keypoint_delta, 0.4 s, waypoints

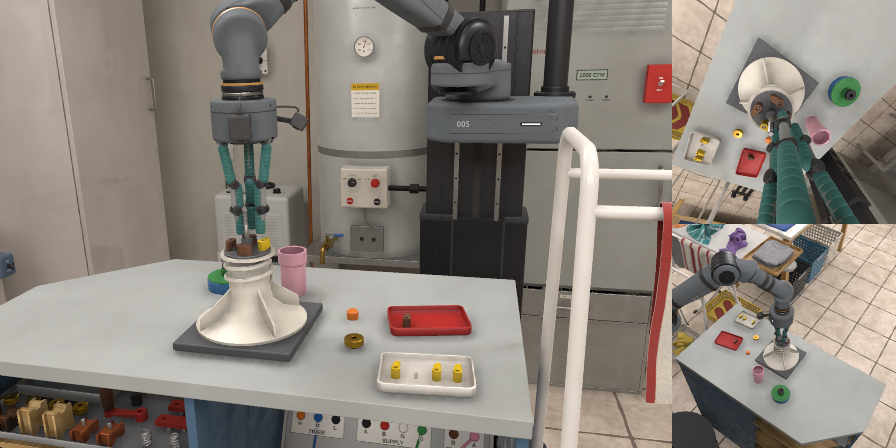R -143 260 918, 0 100 0, -89 0 46, 20. Camera 436, -1 28 96, 100 2 0

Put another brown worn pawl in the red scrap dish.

R499513499
